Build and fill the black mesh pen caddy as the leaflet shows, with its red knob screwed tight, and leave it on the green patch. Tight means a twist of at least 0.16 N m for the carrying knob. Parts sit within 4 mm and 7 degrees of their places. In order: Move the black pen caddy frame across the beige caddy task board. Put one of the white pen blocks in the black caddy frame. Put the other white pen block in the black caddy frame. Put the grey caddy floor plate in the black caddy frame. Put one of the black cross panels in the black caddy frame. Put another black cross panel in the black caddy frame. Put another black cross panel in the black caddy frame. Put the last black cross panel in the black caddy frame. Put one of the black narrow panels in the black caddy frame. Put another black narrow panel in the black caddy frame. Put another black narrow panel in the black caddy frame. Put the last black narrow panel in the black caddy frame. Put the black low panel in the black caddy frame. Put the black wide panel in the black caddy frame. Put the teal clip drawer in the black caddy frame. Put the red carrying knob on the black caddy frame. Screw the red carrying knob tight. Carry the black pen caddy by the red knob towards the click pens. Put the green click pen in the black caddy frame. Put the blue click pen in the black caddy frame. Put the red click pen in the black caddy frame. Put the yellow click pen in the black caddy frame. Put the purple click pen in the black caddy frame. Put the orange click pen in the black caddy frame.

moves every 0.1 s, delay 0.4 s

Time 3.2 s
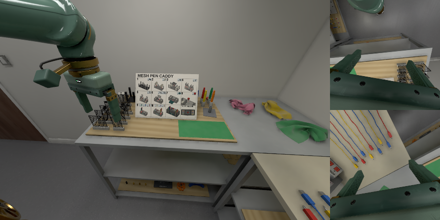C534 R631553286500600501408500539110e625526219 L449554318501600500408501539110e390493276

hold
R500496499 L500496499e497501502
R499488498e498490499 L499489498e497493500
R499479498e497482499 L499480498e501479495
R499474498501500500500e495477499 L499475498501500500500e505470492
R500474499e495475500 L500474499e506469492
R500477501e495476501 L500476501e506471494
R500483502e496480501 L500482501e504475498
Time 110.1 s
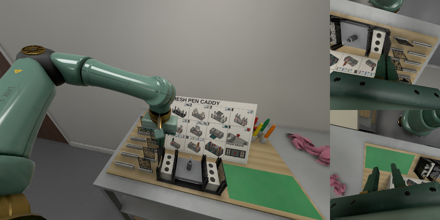C534 R609572280500600500402500479029e627524211 L494590320500600500402500522002e422519322

L499517500
L500527500
L500536499
L500540499501501500500
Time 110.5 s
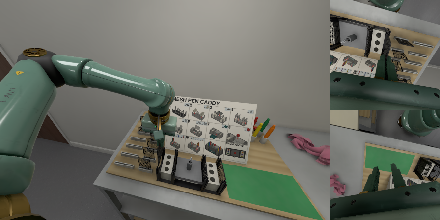C534 R609572280500600500402500479029e627524211 L493592320501600500402501521002e422520322

L500538499
L500529500
L500518500
L500508499
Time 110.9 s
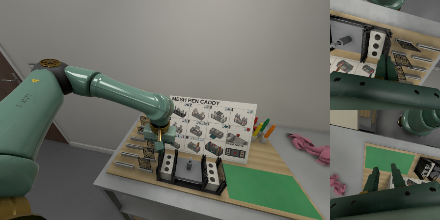C534 R609572280500600500402500479029e627524211 L493605321501600499402501521002e423527324

hold
hold
L500504499500500500511
hold
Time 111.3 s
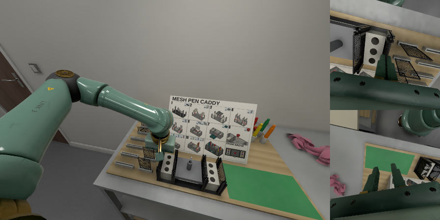C534 R609572280500600500402500479029e627524211 L493615321501600500402501521002e425534326

hold
hold
hold
hold
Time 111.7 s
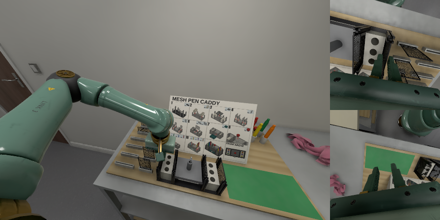C534 R609572280500600500402500479029e627524211 L493616320500600500402500521013e426535327

hold
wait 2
L499484500
L499468500
L498464499500504500500
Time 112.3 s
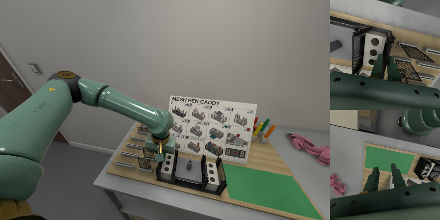C534 R609572280500600500402500479029e627524211 L493616320501600500402501521013e425535326

L497470498500509500500
L495482498500514500500
L493494499500518501510
L492500499500519501500
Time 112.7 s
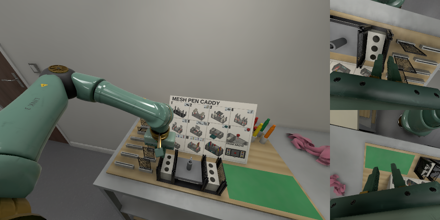C534 R609572280500600500402500479029e627524211 L493606321501600500403501523013e423529325

L492501498500519501500
L492501498499519500500
L492501498499520500500
L492500499500520500500
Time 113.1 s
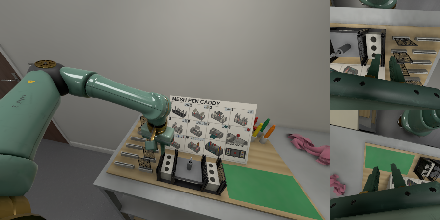C534 R609572280500600500402500479029e627524211 L490602320501600500411501546023e420528324

L492501498500519501500
L492501498500519501500
L492500498500519500500
L492500499500519500500
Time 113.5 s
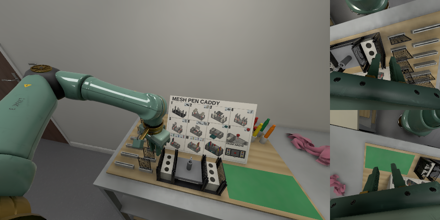C534 R609572280500600500402500479029e627524211 L488602320501600500425501567023e417530323

L492501499500519500500
L493501498500519500500
L493500498500519500500
L492500498501519501500
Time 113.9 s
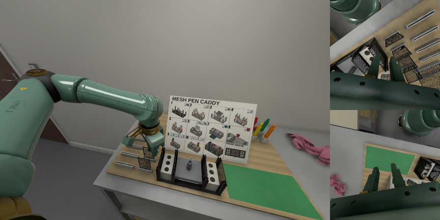C534 R609572280500600500402500479029e627524211 L484602319501600500450501587023e412533322

L492501498500519501500
L492501499500519500500
L492500499500519500500
L492500498500519500500
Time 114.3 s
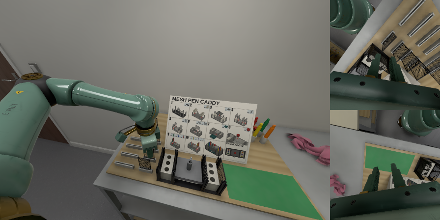C534 R609572280500600500402500479029e627524211 L481603318500600500476500597023e409535321

L493502498500518501500
L494506499500515501500
L496510499500510500500
L498508499500505500500
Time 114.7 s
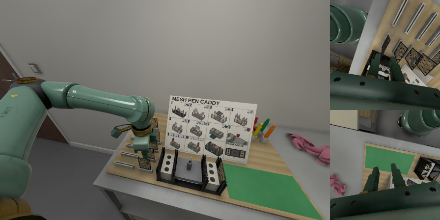C534 R609572280500600500402500479029e627524211 L478603318500600500501500600023e406537320

L499503500
hold
hold
L499513500
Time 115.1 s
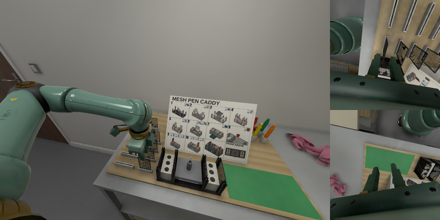C534 R609572280500600500402500479029e627524211 L476606318500600500520500598023e404540319

L498525500500501499500
L498527500
L499520500
L500511499500500500500
hold
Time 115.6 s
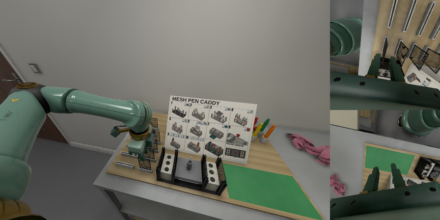C534 R609572280500600500402500479029e627524211 L475610318500600500521500598023e404543320

hold
L499500499500500500477
hold
hold
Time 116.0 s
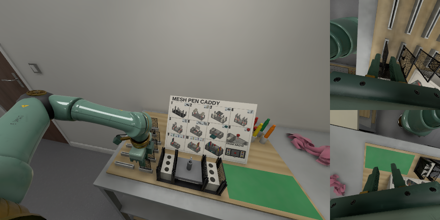C534 R609572280500600500402500479029e627524211 L475617318500600500521500598023e404547320

L500499500
hold
hold
hold
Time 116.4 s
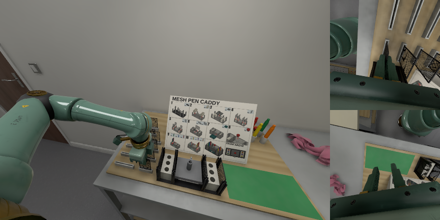C534 R609572280500600500402500479029e627524211 L475617318500600500521500598002e404547320

L500485500
L500469500
L500456500
L501450500
L506446500
L513447500
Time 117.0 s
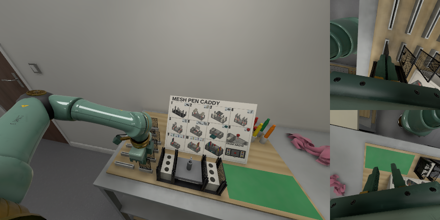C534 R609572280500600500402500479029e627524211 L475613318500600500521500598002e403543319

L528456501
L542466501
L552477502
L555485502
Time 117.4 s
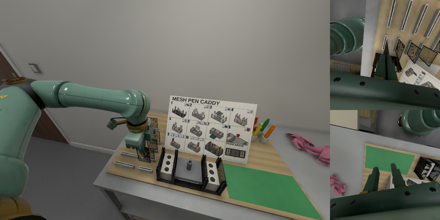C534 R609572280500600500402500479029e627524211 L477592318501600500521500598002e405532318

L556488502501499499500
L556488502
L557490502
L557494502
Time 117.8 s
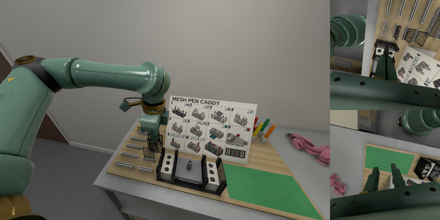C534 R609572280500600500402500479029e627524211 L492580318499600499522501598002e419523322

L557503502
L555512502
L553521502
L548526503
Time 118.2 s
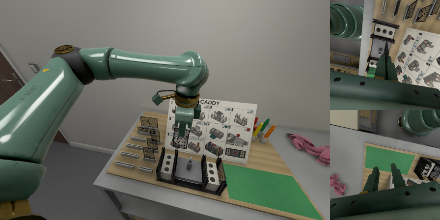C534 R609572280500600500402500479029e627524211 L515576319499600499521501598002e443519324

L536528502
L522526501502500499500
L509516501
L502506501
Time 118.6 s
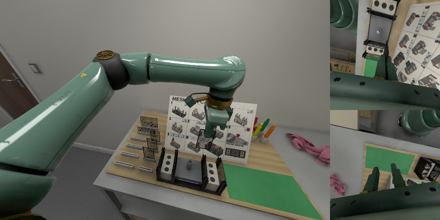C534 R609572280500600500402500479029e627524211 L538580320499600499521501598002e466523321

hold
hold
L499505499499502499500
L498510498
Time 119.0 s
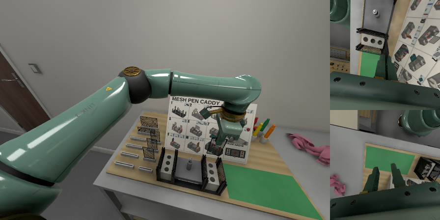C534 R609572280500600500402500479029e627524211 L549590320500600500521500598002e477530318

L498514498499502500500
L498518499499501500500
L500528499
L500537499
